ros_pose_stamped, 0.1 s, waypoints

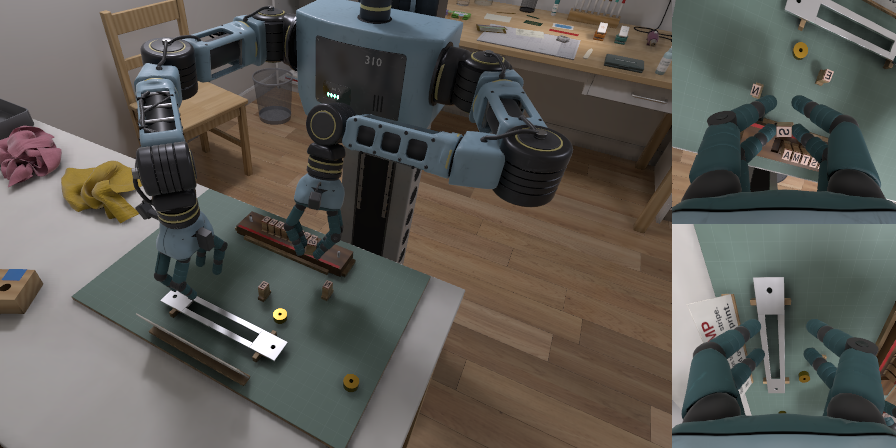R 572 -73 87, 0 0 -100, -100 1 0, 46, tips 19 -32 131, 19 31 131, -19 31 131, -19 -31 131. L 424 67 101, 37 3 -93, 31 -95 9, 14, tips 19 15 131, 19 -15 131, -19 -16 131, -19 16 131. Base. Camera 915 352 659, -67 -32 -66, -46 89 4
right_pose: {position: {x: 0.5720, y: -0.0731, z: 0.0871}, orientation: {x: 0.703, y: -0.711, z: 0.000, w: 0.002}}
right_gripper: {position: 0.0465}
right_thumb: {thumb_x: 0.0187, thumb_y: -0.0316, thumb_z: 0.1314}
right_index: {index_x: 0.0186, index_y: 0.0311, index_z: 0.1310}
right_middle: {middle_x: -0.0186, middle_y: 0.0313, middle_z: 0.1312}
right_ring: {ring_x: -0.0186, ring_y: -0.0310, ring_z: 0.1309}
left_pose: {position: {x: 0.4237, y: 0.0673, z: 0.1006}, orientation: {x: 0.969, y: 0.164, z: 0.186, w: 0.017}}
left_gripper: {position: 0.0142}
left_thumb: {thumb_x: 0.0186, thumb_y: 0.0153, thumb_z: 0.1309}
left_index: {index_x: 0.0186, index_y: -0.0150, index_z: 0.1309}
left_middle: {middle_x: -0.0186, middle_y: -0.0158, middle_z: 0.1313}
left_ring: {ring_x: -0.0186, ring_y: 0.0162, ring_z: 0.1314}
base: {forward: 0.0000, left: 0.0000, turn_left: 0.000}

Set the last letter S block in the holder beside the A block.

right_pose: {position: {x: 0.5710, y: -0.0730, z: 0.0871}, orientation: {x: 0.703, y: -0.711, z: 0.000, w: 0.002}}
right_thumb: {thumb_x: 0.0187, thumb_y: -0.0317, thumb_z: 0.1315}
right_index: {index_x: 0.0186, index_y: 0.0314, index_z: 0.1307}
right_middle: {middle_x: -0.0186, middle_y: 0.0315, middle_z: 0.1312}
right_ring: {ring_x: -0.0186, ring_y: -0.0314, ring_z: 0.1309}
left_pose: {position: {x: 0.3720, y: 0.0798, z: 0.1006}, orientation: {x: 0.778, y: 0.607, z: 0.157, w: -0.025}}
left_gripper: {position: 0.0137}
left_thumb: {thumb_x: 0.0186, thumb_y: 0.0151, thumb_z: 0.1306}
left_index: {index_x: 0.0186, index_y: -0.0153, index_z: 0.1310}
left_middle: {middle_x: -0.0186, middle_y: -0.0143, middle_z: 0.1307}
left_ring: {ring_x: -0.0186, ring_y: 0.0131, ring_z: 0.1301}
base: {forward: -0.0004, left: -0.0001, turn_left: -0.001}
